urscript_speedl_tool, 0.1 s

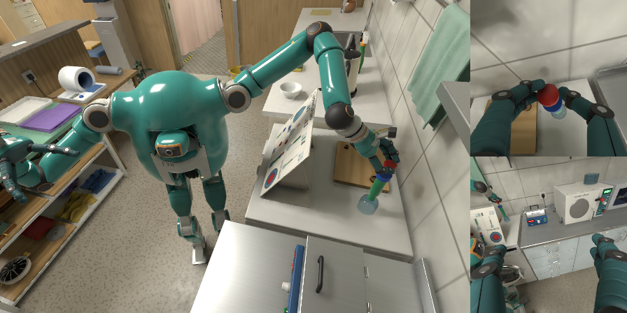R -492 405 389, 83 37 -41, -47 6 -88, 126, tips 0 -75 146, 12 74 147, -12 74 147. L 426 539 490, 74 65 -18, -42 23 -88, 24, tips 0 23 145, 12 -14 146, -12 -23 146. Base. Camera 777, -5 70 72, 100 7 0

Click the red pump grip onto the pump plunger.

speedl(in_tool([0.000, 0.000, 0.000, 0.00, 0.00, 0.00]), a=5) # right
rq_move(0) # right
set_thumb([0.000, 0.000, 0.000]) # right
set_index([0.000, 0.000, 0.000]) # right
set_middle([0.000, 0.000, 0.000]) # right
speedl(in_tool([-0.010, 0.002, 0.009, 0.00, 0.00, 0.00]), a=5) # left
rq_move(237) # left
set_thumb([0.000, -0.030, -0.020]) # left
set_index([0.000, 0.036, -0.008]) # left
set_middle([0.000, 0.036, -0.018]) # left
set_base([0.000, 0.000, 0.00])
